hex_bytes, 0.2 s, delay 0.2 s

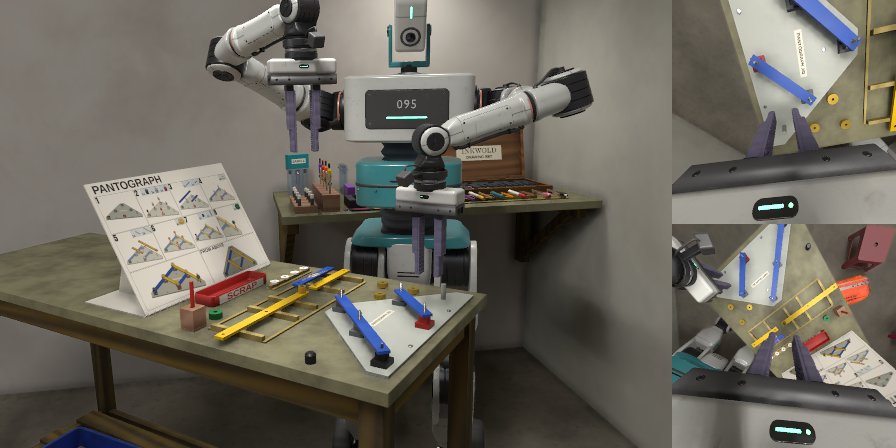R -65 98 1170, 0 100 0, -97 0 -25, 31. L 181 348 1136, 0 100 0, -83 0 56, 30. Base. Camera 435, 0 22 98, 100 2 0

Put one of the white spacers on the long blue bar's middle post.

800800800800800800C1C800800800800800800C3B800800783
